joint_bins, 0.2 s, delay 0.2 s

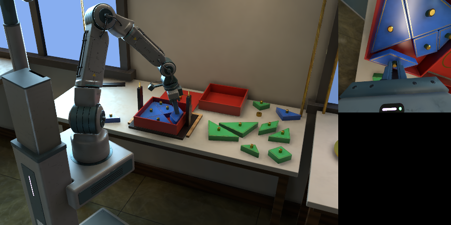R joints -35 29 -50 122 30 31 8, 502 -77 97, 16 -14 -98, 67 74 0, 13. Torso joints 419. Base. Camera -656 -989 939, 67 55 -50, 64 -77 0

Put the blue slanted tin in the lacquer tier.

133 131 134 130 133 122 124 0 128 128 128 128
